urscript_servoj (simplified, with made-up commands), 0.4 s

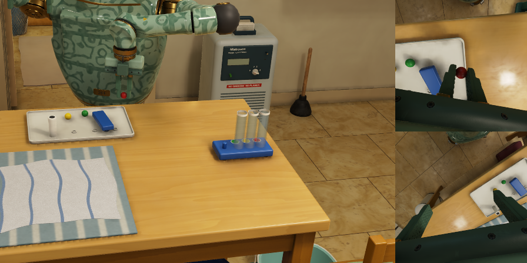R joints 150 39 -90 108 -95 132 -154, 380 -159 304, 0 0 -100, 0 100 0, 110. L joints 126 40 -104 124 133 -97 115, 423 142 77, 1 0 -100, -8 100 0, 19. Torso joints 216. Base. Camera 2200 564 938, -88 -9 -47, -14 99 7
right: servoj([2.6125, 0.6842, -1.5768, 1.8847, -1.6552, 2.3104, -2.6867])
right: rq_move(0)
left: servoj([2.1985, 0.6967, -1.8191, 2.1609, 2.3246, -1.6914, 2.0063])
left: rq_move(210)
set_torso([0.216])
set_base([0.000, 0.000, 0.0000])

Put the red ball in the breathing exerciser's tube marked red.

left: servoj([2.2778, 0.9516, -1.8364, 2.0879, 2.4485, -1.8702, 1.7756])
left: rq_move(217)
